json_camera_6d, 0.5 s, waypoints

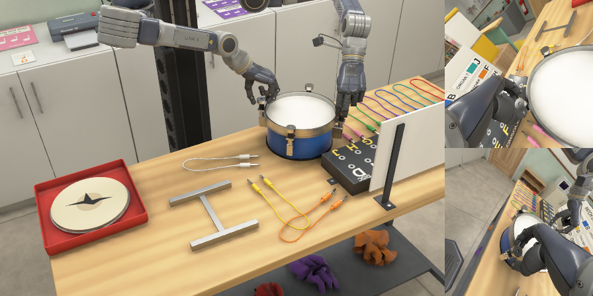R 118 -150 1405, 5 80 60, 97 -19 17, 30, tips 15 24 124, 24 69 125, 7 70 125, -10 40 65, -21 39 58. L 347 -112 1330, 5 80 60, 23 -60 77, 19, tips 16 -30 124, 24 -64 125, 6 -65 125, -9 -40 57, -21 -40 52. Base. Camera 866, -6 -80 -60
{"right": {"position": [0.118, -0.150, 1.405], "rotation": [-0.250, -0.568, 0.784, 0.967, -0.192, 0.169], "gripper": 0.030, "thumb": [0.015, 0.024, 0.124], "index": [0.024, 0.069, 0.125], "middle": [0.007, 0.070, 0.125], "ring": [-0.010, 0.040, 0.065], "little": [-0.021, 0.039, 0.058]}, "left": {"position": [0.347, -0.112, 1.330], "rotation": [-0.973, -0.098, 0.209, 0.226, -0.596, 0.770], "gripper": 0.019, "thumb": [0.016, -0.030, 0.124], "index": [0.024, -0.064, 0.125], "middle": [0.006, -0.065, 0.125], "ring": [-0.009, -0.040, 0.057], "little": [-0.021, -0.040, 0.052]}, "base": [0.000, 0.000, 0.000]}

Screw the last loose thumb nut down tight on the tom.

{"right": {"position": [0.119, -0.150, 1.404], "rotation": [-0.799, -0.319, 0.510, 0.599, -0.505, 0.622], "gripper": 0.031, "thumb": [0.015, 0.024, 0.124], "index": [0.024, 0.070, 0.125], "middle": [0.007, 0.070, 0.125], "ring": [-0.010, 0.040, 0.066], "little": [-0.021, 0.039, 0.060]}, "left": {"position": [0.348, -0.111, 1.329], "rotation": [-0.620, -0.447, 0.644, 0.782, -0.413, 0.467], "gripper": 0.004, "thumb": [0.014, -0.045, 0.119], "index": [0.023, -0.059, 0.123], "middle": [0.006, -0.058, 0.122], "ring": [-0.010, -0.042, 0.056], "little": [-0.021, -0.041, 0.052]}, "base": [0.000, 0.000, 0.000]}
